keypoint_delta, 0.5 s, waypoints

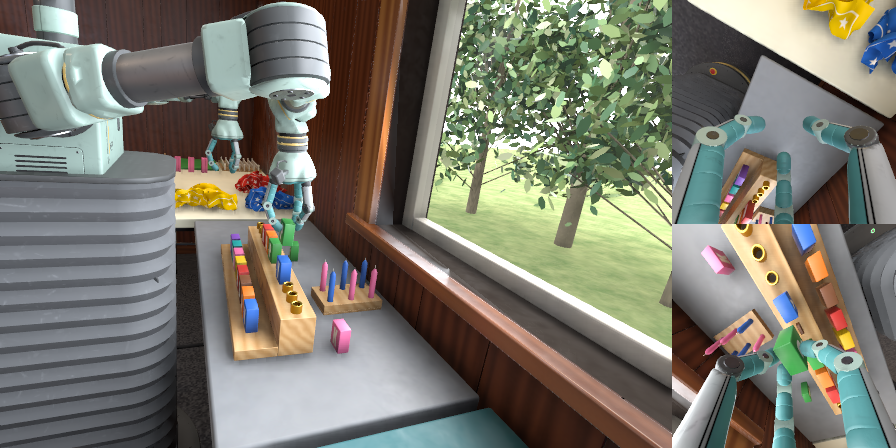R -64 239 766, 8 100 2, -75 4 66, 21, tips 0 -13 146, 25 15 149, -11 7 147. L -333 225 1246, 0 100 0, 20 0 98, 49, tips 0 33 146, 28 -17 147, -28 -17 147. Base. Camera 427, 3 29 96, 99 -11 0

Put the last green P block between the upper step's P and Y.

R488547510487501509508500490t500501500i495497499m503500499 L500500499502499506500499497t500500500i500500500m500500500 B500500500
